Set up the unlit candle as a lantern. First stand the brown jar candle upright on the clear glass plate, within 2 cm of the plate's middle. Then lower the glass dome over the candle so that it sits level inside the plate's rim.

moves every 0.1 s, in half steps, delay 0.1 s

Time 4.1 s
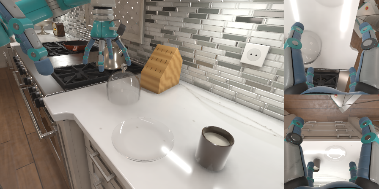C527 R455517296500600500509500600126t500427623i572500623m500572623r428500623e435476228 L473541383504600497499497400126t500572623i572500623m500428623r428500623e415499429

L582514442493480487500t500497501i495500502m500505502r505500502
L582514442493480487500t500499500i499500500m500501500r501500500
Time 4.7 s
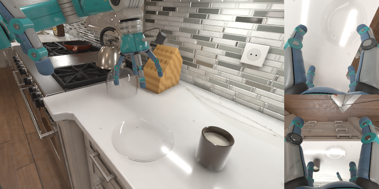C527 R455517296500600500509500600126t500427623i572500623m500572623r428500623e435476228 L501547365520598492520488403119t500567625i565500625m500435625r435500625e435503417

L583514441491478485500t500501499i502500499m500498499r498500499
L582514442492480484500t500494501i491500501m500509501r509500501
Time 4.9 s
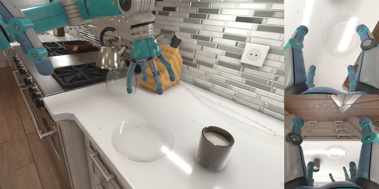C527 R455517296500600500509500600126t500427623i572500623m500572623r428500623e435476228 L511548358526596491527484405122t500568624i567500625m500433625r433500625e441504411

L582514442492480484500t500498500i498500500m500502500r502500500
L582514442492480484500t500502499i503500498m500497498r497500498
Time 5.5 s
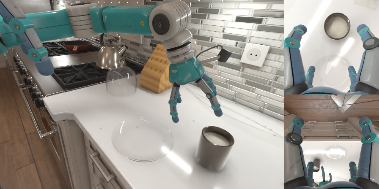C527 R455517296500600500509500600126t500427623i572500623m500572623r428500623e435476228 L539554340542590490544470415122t500568623i568500623m500432623r432500623e456511388

L547506466496488489500
L530502478498492493500
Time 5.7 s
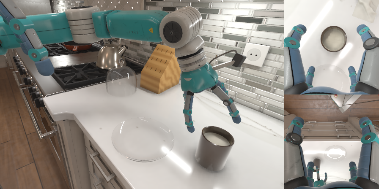C527 R455517296500600500509500600126t500427623i572500623m500572623r428500623e435476228 L545555335547588491547466418123t500568623i568500623m500432623r432500623e458513380

L516498490498496496500
L505496497500498497500
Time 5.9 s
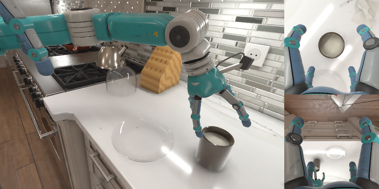C527 R455517296500600500509500600126t500427623i572500623m500572623r428500623e435476228 L548556334549587491548465420123t500568623i568500623m500432623r432500623e460514375

L498496499
hold
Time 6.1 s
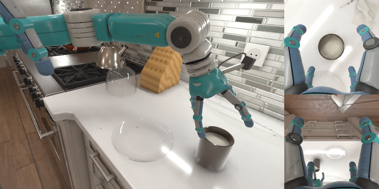C527 R455517296500600500509500600126t500427623i572500623m500572623r428500623e435476228 L549556333549587492548465420123t500568623i568500623m500432623r432500623e460514373

hold
hold
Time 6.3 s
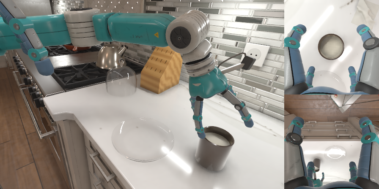C527 R455517296500600500509500600126t500427623i572500623m500572623r428500623e435476228 L549556333549587492548465420123t500568623i568500623m500432623r432500623e460514374

hold
L497494500
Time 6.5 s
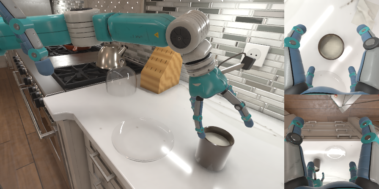C527 R455517296500600500509500600126t500427623i572500623m500572623r428500623e435476228 L549556333549587492548465420123t500568623i568500623m500432623r432500623e460514374

hold
hold
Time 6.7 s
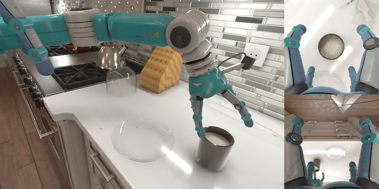C527 R455517296500600500509500600126t500427623i572500623m500572623r428500623e435476228 L549555333549587492548465420123t500568623i568500623m500432623r432500623e460514374

hold
L500504500
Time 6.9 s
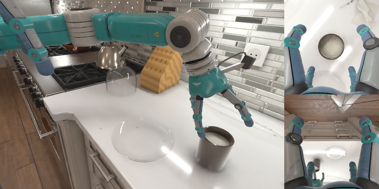C527 R455517296500600500509500600126t500427623i572500623m500572623r428500623e435476228 L549555333549587492548465420123t500568623i568500623m500432623r432500623e460514374

L503514500t500498500i498500500m500502500r502500500
L511530499t500494501i492500502m500508502r508500502
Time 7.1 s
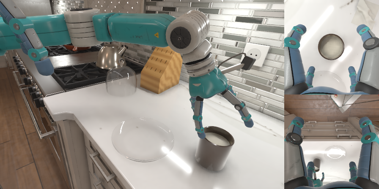C527 R455517296500600500509500600126t500427623i572500623m500572623r428500623e435476228 L549556333549587492548465420123t500568623i568500623m500432623r432500623e460514374

L516544500t500497500i497500500m500503500r503500500
L514560498t500492501i488500502m500512502r512500502
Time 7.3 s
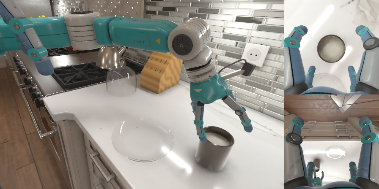C527 R455517296500600500509500600126t500427623i572500623m500572623r428500623e435476228 L551560333549587492548465420115t500565624i564500624m500436624r436500624e460516372

L510564500t500500499i500500499m500499499r499500499
L503560500t500495501i491500501m500509501r509500501
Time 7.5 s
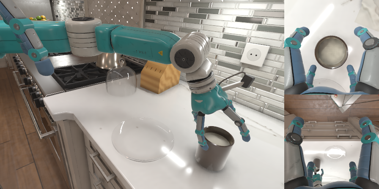C527 R455517296500600500509500600126t500427623i572500623m500572623r428500623e435476228 L552568333549587492548465420108t500561624i560500624m500440624r440500624e461519370

L500550500500500500500t500501499i501500499m500499499r499500499
L498534499t500492499i492500499m500508499r508500499
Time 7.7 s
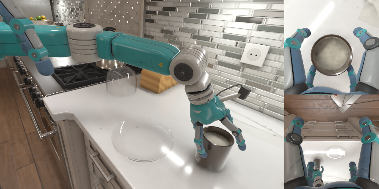C527 R455517296500600500509500600126t500427623i572500623m500572623r428500623e435476228 L553574333549587492548465420106t500561624i558500624m500442624r442500624e461523369

L497520500t500490499i492500499m500508499r508500499
Lt500489499i490500499m500510499r510500499
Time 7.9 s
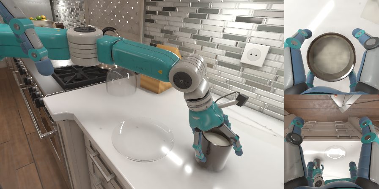C527 R455517296500600500509500600126t500427623i572500623m500572623r428500623e435476228 L553578333549587492549465420099t500557623i555500624m500445624r445500624e461526368

Lt500492500i489500500m500511500r511500500
Lt500494500i488500500m500512500r512500500
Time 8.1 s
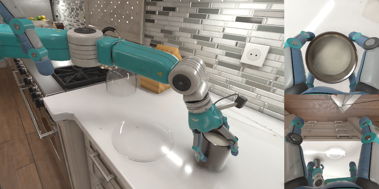C527 R455517296500600500509500600126t500427623i572500623m500572623r428500623e435476228 L553578333549587492549465420087t500550623i549500623m500450623r450500623e461526368

Lt500495500i489500500m500499500r499500500
Lt500498500i489500499m500511499r512500499
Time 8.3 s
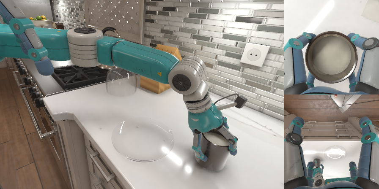C527 R455517296500600500509500600126t500427623i572500623m500572623r428500623e435476228 L552578333549587492549465420084t500548623i546500623m500451623r451500623e461526368

Lt500483498i469500492m500533492r534500492
Lt500469492i453500479m500551480r551500480
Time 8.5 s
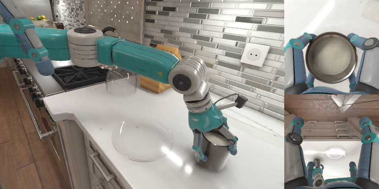C527 R455517296500600500509500600126t500427623i572500623m500572623r428500623e435476228 L553578333549587492549465420084t500548623i545500623m500451623r451500623e461526368

Lt500465490i449500475m500553476r554500476
L500496500498500499500t500469491m500553476
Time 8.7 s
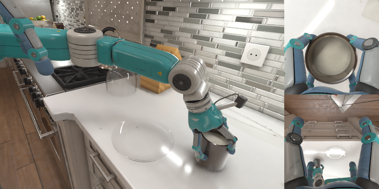C527 R455516296500600500509500600126t500427623i572500623m500572623r428500623e435476228 L552578333549587492549465420078t500543622i544500623m500452623r453500623e461526368

L500488500m500554476
L500476500t500471492
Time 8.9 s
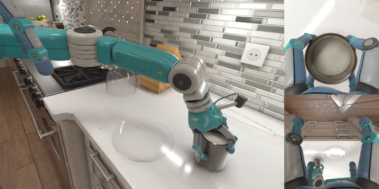C527 R455517296500600500509500600126t500427623i572500623m500572623r428500623e435476228 L552578333548587492549465420078t500543622i544500623m500452623r453500623e461526368

L500452500
L493434502500500500500
